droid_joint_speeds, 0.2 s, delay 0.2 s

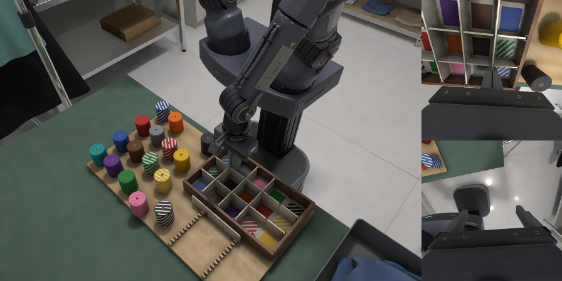R joints -10 -13 -13 121 -24 73 5, 281 -301 261, 0 0 -100, 0 -100 0, 110. L joints -2 33 -11 115 -27 33 22, 407 244 56, 0 0 -100, 9 -100 0, 1. Torso joints 502. Base. Camera 806 611 780, -43 -49 -76, -75 66 -1

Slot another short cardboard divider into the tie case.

[0.00, 0.00, 0.00, 0.00, 0.00, 0.00, 0.00, 0.00, -0.01, 0.00, 0.00, 0.00, 0.00, 0.00, 0.00, 0.82, 0.000, 0.000, 0.000, 0.00]
